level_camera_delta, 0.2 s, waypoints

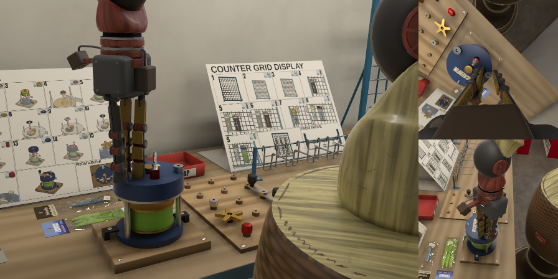R -128 232 633, -1 100 0, -32 0 -95, 23. Camera 385, 1 28 96, 100 -2 0

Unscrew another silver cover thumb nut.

R500499500500500500486
